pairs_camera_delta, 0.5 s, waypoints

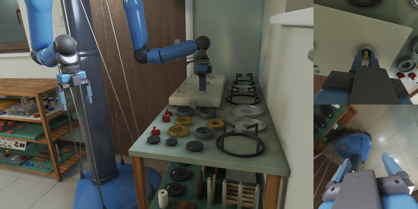R -314 -4 870, 7 94 32, -73 27 -63, 94. L 240 -88 1157, 7 94 32, -31 33 -89, 24. Base. Camera 384, -7 -94 -32

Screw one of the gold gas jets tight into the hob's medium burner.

R: position x=+0 y=+0 z=+0 rotation rx=+0.0 ry=+0.0 rz=+0.0 | L: position x=-1 y=+0 z=+0 rotation rx=-4.3 ry=-58.9 rz=-20.1 | base forward=+0 left=+0 turn_left=+0.0
